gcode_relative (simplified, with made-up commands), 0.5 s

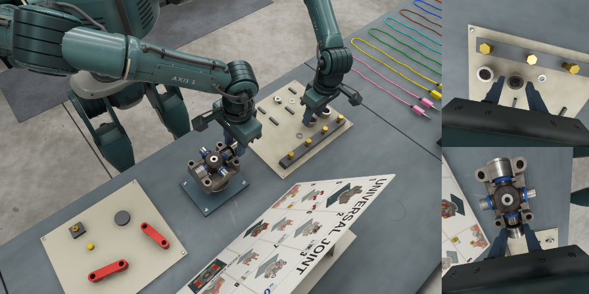R 476 66 127, 0 1 -100, -100 0 0, 34. L 496 360 35, 0 0 -100, -1 -100 0, 45. Base. Camera 761 -211 716, -43 35 -83, 62 78 1

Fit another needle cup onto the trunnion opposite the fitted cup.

T1 G91 G1 X0.1 Y-5.8 Z-1.7 A0.0 B0.0 C0.0 S28.4
T2 G91 G1 X-0.8 Y-0.2 Z-11.3
